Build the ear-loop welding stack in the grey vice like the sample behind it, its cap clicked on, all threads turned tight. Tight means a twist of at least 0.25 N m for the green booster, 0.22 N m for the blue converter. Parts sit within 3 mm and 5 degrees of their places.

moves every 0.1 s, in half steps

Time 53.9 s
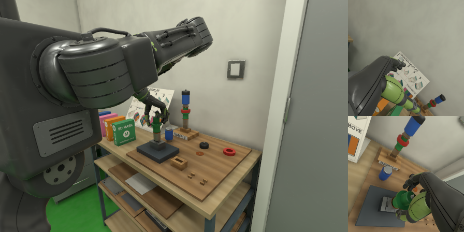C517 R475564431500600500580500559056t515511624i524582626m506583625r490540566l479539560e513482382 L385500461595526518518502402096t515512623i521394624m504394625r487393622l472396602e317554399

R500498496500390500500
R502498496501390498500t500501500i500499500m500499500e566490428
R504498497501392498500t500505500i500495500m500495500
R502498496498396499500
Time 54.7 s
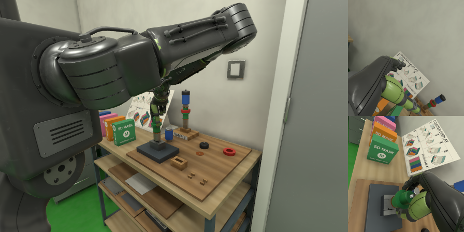C517 R476564431500600500472500596046t516516625i524576626m506577626r490540566l479539560e533481359 L386500462595526518518502402096t515512623i521394624m504394625r487393622l472396602e317554399

R501500498499556502500t501529493i499487497m500488496r500500497l500500497
R499498497502586501500t502534490i498483496m500484495l501500497
R500498500502602501500t503528492i498486497m500486496r500500497
R499498502502608501500t503526493i498486497r500500497l501501497
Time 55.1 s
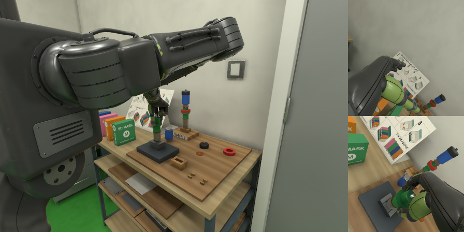C517 R475564431500600500526500597042t514519624i524575625m507576625r490540563l479539557e529486367 L386500461595526518518502402096t515512623i521394624m504394625r487393622l472396602e317554399

R500498500500610500500t503522495i499488498m499488497e429502581
R500498500500610500500t503519496i499490498m499490497r500500497
R501498498500610500500t503516497i499491498m499491498r500500497l500500498e422504569
R501498498500610500500t503513498i499493499m500493499l500500498
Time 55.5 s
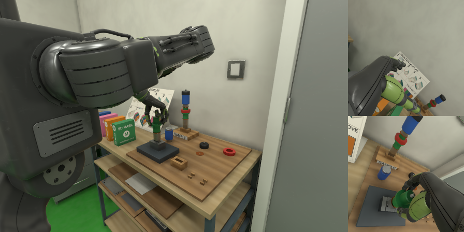C517 R476564431500600500593500538043t514518624i524575625m506576625r490540559l479540554e515487382 L385500462595526518518502402096t515512623i521394624m504394625r487393622l472396602e317554399

R501498498500612500500t503511498i499494499m500494499r500501497l500500498
R501500498499610502500l500501498e445524540
R500500496499610502500t503513498i499493499m500493498e449510531
R500500496499610502500t503517497i499492499m500491498r499501499e457508524
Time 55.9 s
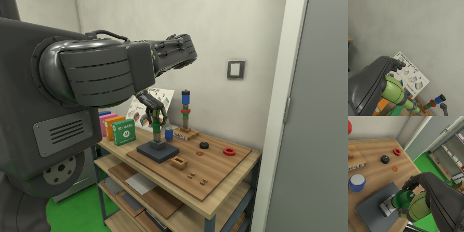C517 R476564431500600500591500458043t515517624i524575625m506576625r491541557l479541551e503491390 L385500462595526518518502402096t515512623i521394624m504394625r487393622l472396602e317554399

R499500497500612500500t503520497i499490499m500490498l500501499
R499500497502610501500t502521496i498490498r499502499
R501500498501598503500t501511498i499494499m500494499r500501500
R501502498501578503500t499500500i500499500m500499500r501499500l500499500
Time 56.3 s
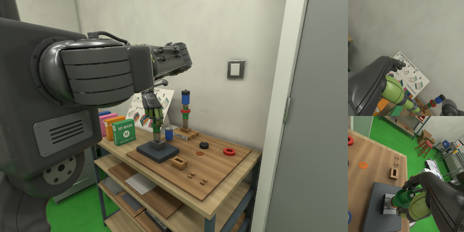C517 R475564431500600499536499407043t515518624i524576625m506577625r490542556l478542551e500496393 L386500462595526518518502402096t515512623i521394624m504394625r487393622l472396602e317554399

R501502498502552501500t500497500i500502500m500502500l500499501e503506499
R501500498502524501500t500496500i500504500m500504500
Rt500494500i500507500m500506500r500499502l501500501
Rt500495500i500506500r499499505l501498503
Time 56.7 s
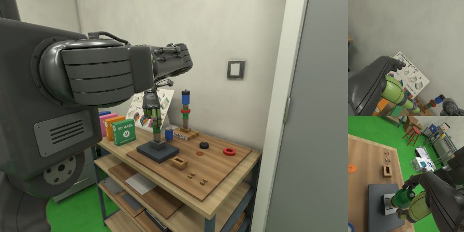C517 R475564431500600500520500402054t515513624i524581626m506581625r491540557l478541552e500497392 L385500462595526518518502402096t515512623i521394624m504394625r487393622l472396602e317554399

R502498496t500497500i500503500m500502500l501499505
R502498496500488500500l500499504
R502498496500468500500r500500502
R499498497500442500500r500500502l500500502
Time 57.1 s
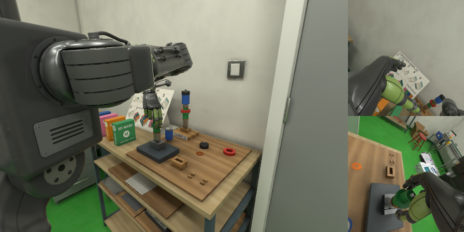C517 R475564431500600500536500407057t515511624i524583626m506583625r490540562l478539556e500496393 L386500462595526518518502402096t515512623i521394624m504394625r487393622l472396602e317554399

R499496497501414498500r500500502
R501496498501396498500r500500502l500500502
R501496498500392500500t500501500r500500502l500500502
R501496498500392500500r500500502
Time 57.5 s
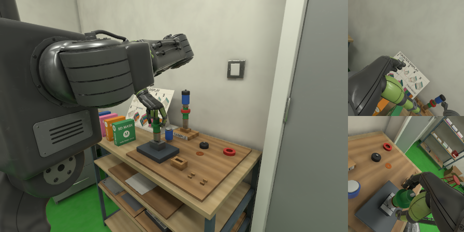C517 R475564431500600500591500458057t515511624i524583626m506583625r490540565l478539559e501490391 L385500461595525518518502402096t515512623i521394624m504394625r487393622l472396602e317554399

R501496498500390500500
R501496498498390499500
R502498496499392497500
R502498496501392498500
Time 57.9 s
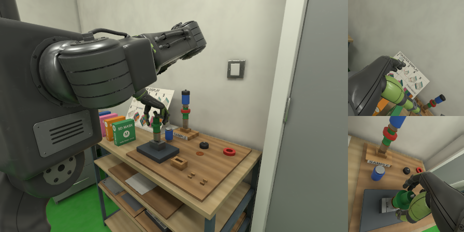C517 R475564431500600500592500538056t515511624i524583626m506583625r490540566l478539559e509484385 L385500461595526518518502402096t515512623i521394624m504394625r487393622l472396602e317554399

R502498496500392500500e560474445
R502496496500392500500
R502496496500392500500
R502498496500392500500t500505500i499495500m500495500
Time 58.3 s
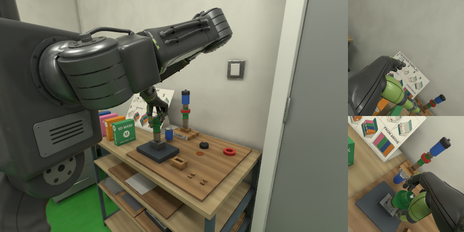C517 R475564431500600499535501594056t515511624i524583626m506582625r490540566l478539559e523480372 L386500461595526518518502402096t515512623i521394624m504394625r487393622l472396602e317554399

R502498496501392498500e550494433
R502498496500402500500t500505500i500495500m500495500
R503498499500422500500t500504500i500495500m500495500e524504465
R502498501502460501500t500499500i500499500m501500500e525528477
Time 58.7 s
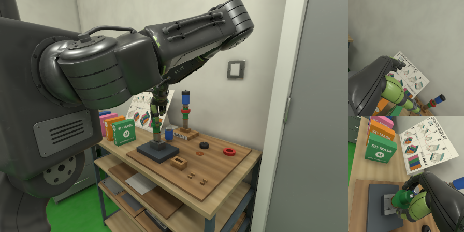C517 R475564430500600500471501596046t515516624i524577626m506577625r490540566l478539559e531479361 L385500461595526518518502402096t515512623i521394624m504394625r487393622l472396602e317554399

R502498501502510501500t500512498i499494499m500495498r500501499l501500499
R503500499500552500500t502527494i499488498m500489497r500500497l501500498
R500498500500582500500t503536489i498482496m499483495l501500497
R500498500502600501500t504531492i498484497m499485496r500500497
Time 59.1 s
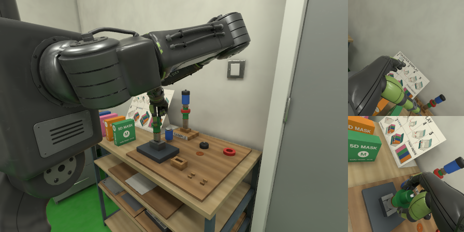C517 R476564431500600499504501600042t514519624i524575625m506576625r490540563l479539557e531485363 L386500461595526518518502402096t515512623i521394624m504394625r487393622l472396602e317554399

R500498500502608501500t504529492m500484495r500500497l501500498
R500498500502610501500t504526494i499486498m500486497l501500498e433504578
R500498500500610500500t503522495i499489498m500489497r500500497l500500498
R500498500500610500500t503517497i499492498m500492498l500500498e425504568
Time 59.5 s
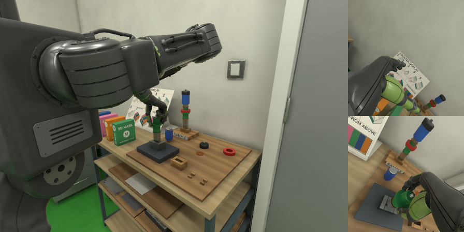C517 R476564431499600500582500557042t514518624i524575626m506576625r490540560l479540554e519487378 L385500462595526518518502402096t515512623i521394624m504394625r487393622l472396602e317554399

R501500498500610500500t503512498i499494499m500494499r500501497l500500498
R499500497500610500500t503509499i499496499m500495499l500501498
R499500497500612500500t502508499m500496499r500501498l500501498e441524543
R499500497499610502500t502510499i499495499m500495499r500501499e446510534
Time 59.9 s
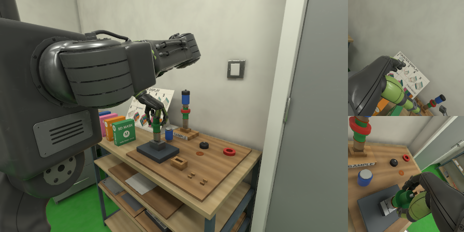C517 R475564431500600500598500479044t515517624i524576625m506576625r490541557l479541552e506490389 L385500462595526518518502402096t515512623i521394624m504394625r487393622l472396602e317554399

R499502497499610502500t502514498i499493499m500493499l500501499e454510526
R500502496499610502500t503519497i499490499m500491498r499501499
R500502496502610501500r499501499e482526514
R501502498502602501500t501511498i499494499m500494499r500501500
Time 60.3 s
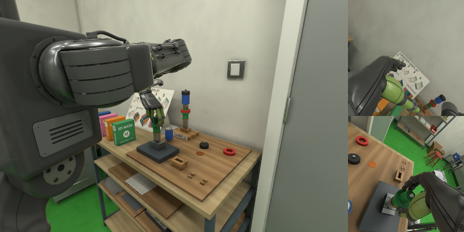C517 R475564431501600500559500420042t515518624i524576626m506576625r490542556l478541551e499494393 L385500462595526518518502402096t515512623i521394624m504394625r487393622l472396602e317554399

R501502498501580503500t500501500i500499500m500499500r501500500
R501502498501554503500t499498500i500502500m500502500
R501502498501526503500t500496500i500504500m500504500
Rt500494500i499506500m500506500r500499502l500499501
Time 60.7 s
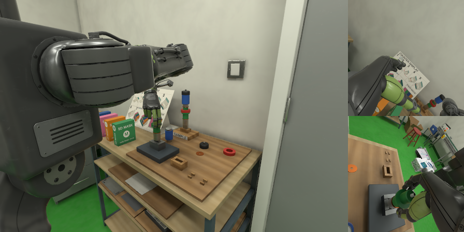C517 R475564431500600500521500402049t515515624i524579626m506579625r491542557l478541551e500497392 L386500462595526518518502402096t515512623i521394624m504394625r487393622l472396602e317554399

R499498497500502500500i499506500l500498504
Rt500497500i500503500r499499506l500499503
Rr499499504l501499506
R504498497502490501500
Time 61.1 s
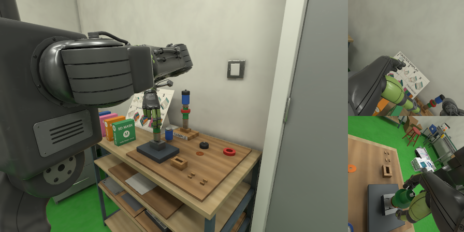C517 R475564431500600500521499402057t515511624i524583626m506583625r490540562l479539556e500497393 L385500462595526518518502402096t515512623i521394624m504394625r487393622l472396602e317554399

R504498497502470501500r500500502l501499504
R501498498500444500500r500500502l500500502
R499496497500416500500r500500502
R499496497500398500500r500500502
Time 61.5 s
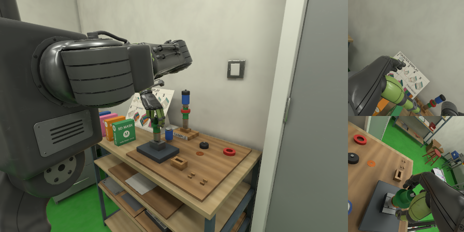C517 R475564431500600500565500424057t515511624i524583626m506583625r490540564l479539559e499494393 L385500462595526518518502402096t515512623i521394624m504394625r487393622l472396602e317554399

R501496498501392498500r500500502
R501496498501392498500
R501496498498392499500m501500500
R501496498498392499500e531462473
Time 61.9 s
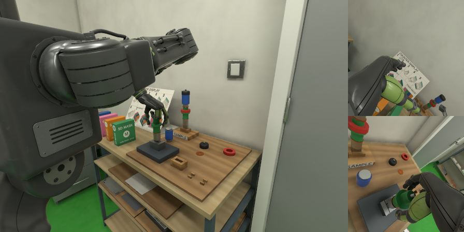C517 R475564431500600500600500496057t515511624i524583626m506583625r490540566l479539559e504487389 L385500461595526518518502402096t515512623i521394624m504394625r487393622l472396602e317554399

R501498498500392500500
R502498496501392498500
R502498496501392498500
R500496496500390500500
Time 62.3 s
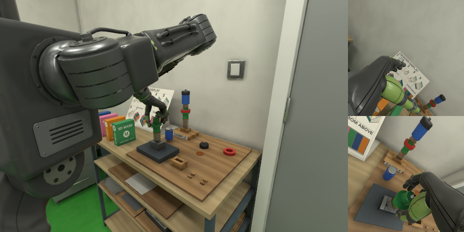C517 R475564431500600500571500570057t515511624i524583626m507583625r490540566l479539559e515481380 L385500461595526518518502402096t515512623i521394624m504394625r487393622l472396602e317554399

R502496496500390500500
R502498496500392500500t500505500i500495500m500495500e562494428
R502498496500392500500
R502498496500400500500t500505500i500495500m500495500
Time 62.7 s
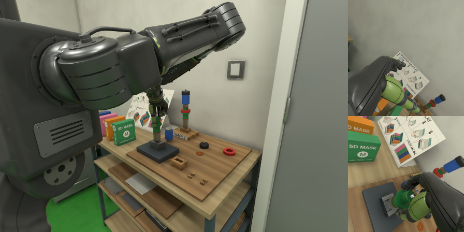C517 R475564430500600499497501600049t515515624i524579626m507579625r490540566l479539559e528479365 L386500461595526518518502402096t515512623i521394624m504394625r487393622l472396602e317554399

R504498500500420500500t500504500i500495500m500495500e525502463
R504498502502456501500t500504500m500499500e522520477
R502498501502504501500i500498500m500498500
R501498498500548500500t501519497i499492499m499492498r500501498l500500498
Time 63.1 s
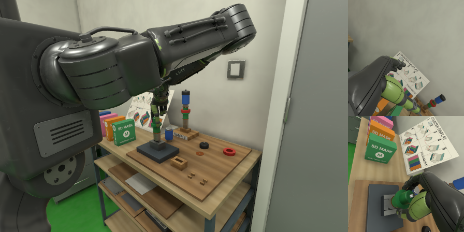C517 R476564431500600499479501598045t514516625i524576626m507577626r490540566l479539559e533482360 L386500461595526518518502402096t515512623i521394624m504394625r487393622l472396602e317554399

R501498498500582500500t503531492i498485497m499485496r500500497l501500497
R500498500502600501500m499486495
R499498502502606501500t503527493i498484497m500485496r500500497l501501497
R499498502502610501500t503522495i498487498m500488497r500500497
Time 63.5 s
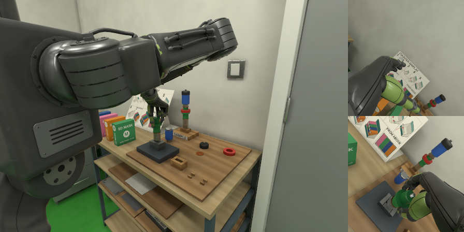C517 R476564431499600500541501591042t514519624i524575626m506576625r490540563l479539556e527486370 L386500461595526518518502402096t515512623i521394624m504394625r487393622l472396602e317554399

R500498500500612500500t503518496i499489498m500490498l500500498e426508578
R500498500500610500500t503514497i499492498m500493498r500500497l500500498e421502571
R499498497500610500500t503511499i499494499m500495499l500500498
R499498497500610500500t503509499i499496499m501496499r500501497l500501498
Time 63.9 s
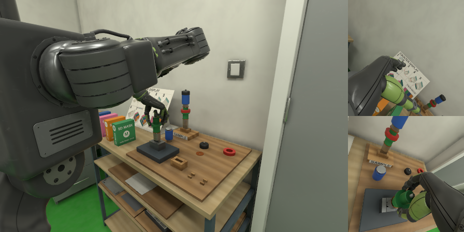C517 R475564431500600500598500522043t514517624i524575625m506575625r490540559l479540553e512488384 L385500462595526518518502402096t515512623i521394624m504394625r487393622l472396602e317554399

R501500498500610500500t503510499i499495499l500501498e447530541
R502500496499610502500t503513498i499494499m500495499e448512533
R500500496499610502500t503515498i499493499m500494499r500501499l500501499e454508526
R499500497500612500500t503516497m500493498l500501499e464514520
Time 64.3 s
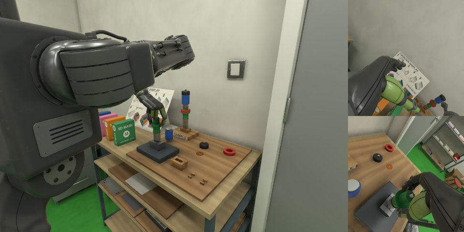C517 R475564431500600500582500443043t514517624i524575625m506575625r490541557l478541552e501491391 L385500462595526518518502402096t515512623i521394624m504394625r487393622l472396602e317554399

R501502498502610501500i499492499
R501502498501602503500t502510499i499495499m500495499
R502502496501582503500t500502500i500499500m500499500
R502502496502558501500t499498500i500501500m500501500l500499501
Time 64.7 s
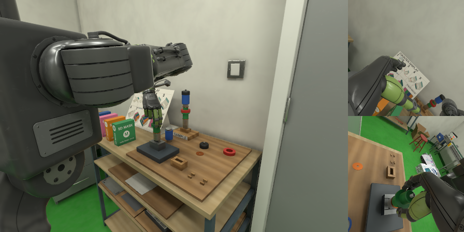C517 R475564431500600500533499405044t515517624i524576625m506576625r490542557l478542551e500497393 L385500461595526518518502402096t515512623i521394624m504394625r487393622l472396602e317554399

R501500498502528501500t500496500i500503500m500504500
Rt500494500i500506500m500506500r500499501
R499500497500500500500t501495500i499506500m500506500r500499502l500500502
R499498497500500500500t500497500m500503500r500499506l501498506
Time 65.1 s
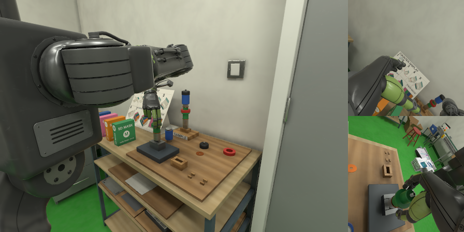C517 R475565431500600500520499402056t515511624i524582626m506582625r490541558l478541553e500498392 L385500462595526518518502402096t515512623i521394624m504394625r487393622l472396602e317554399

Rt501500500i500501500
R504498497502494501500l500500503
R504498497500472500500r500500502l500500502
R502498496500446500500r500500502l500500502
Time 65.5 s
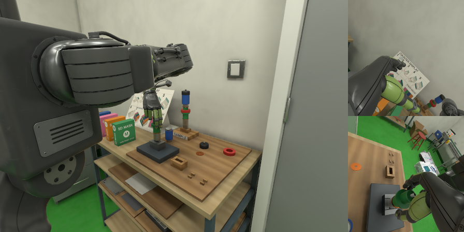C517 R475565431500600500534500406056t515511624i524583626m506582625r490540563l478540558e500497393 L386500461595526518518502402096t515512623i521394624m504394625r487393622l472396602e317554399

R499496497500418500500e488472503
R500496500500400500500r500500502
R501496498501392498500
R502496496501392498500
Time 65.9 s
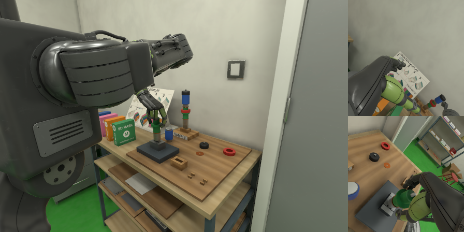C517 R475564431500600500589500454056t515511624i524582626m506582625r490540566l478539559e500490392 L385500462595525518518502402096t515512623i521394624m504394625r487393622l472396602e317554399

R502496496500392500500
R501496498498392499500
R501496498499392497500
R499498497500390500500
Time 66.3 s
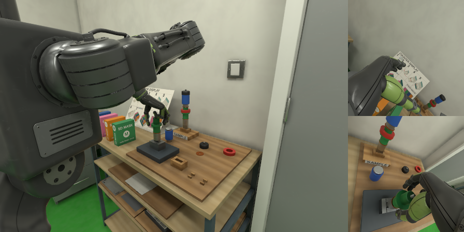C517 R476564431500600500594500534056t515511624i524582626m506582625r490540566l478539559e508483386 L385500461595526518518502402096t515512623i521394624m504394625r487393622l472396602e317554399

R500498496500390500500
R502496496500392500500e563480439
R502498496500392500500
R502498496500392500500t500505500i500495500m500495500
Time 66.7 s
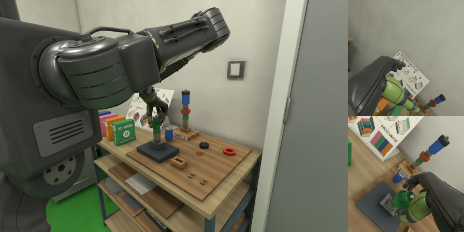C517 R475564431500600499539501592056t515512624i524582626m506582625r490540566l478539559e522479373 L386500461595526518518502402096t515512623i521394624m504394625r487393622l472396602e317554399

R504498497501390498500e554496431
R504498497501398498500t500505500i500495500m500495500
R503498499500420500500t500504500i500495500m500495500e526500461
R502498501501452503500t500501500i499498500m500499500e523520476
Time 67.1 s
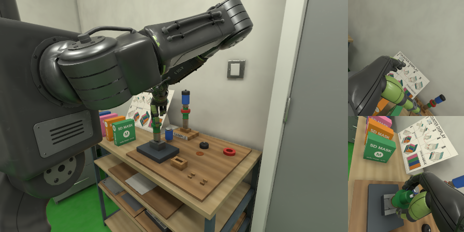C517 R475564430500600500473501596046t515516625i524576626m506577625r490540566l478539559e531478361 L386500461595526518518502402096t515512623i521394624m504394625r487393622l472396602e317554399

R502498501501500503500t501516497i499492499m500493498r500500499l501500499e518532491
R503498499500544500500t502531492i498486497m500487496r500500497l501500497
R501498498500578500500t503535490i498484496m499484495
R500498500502598501500t503531491i498483496r500500497
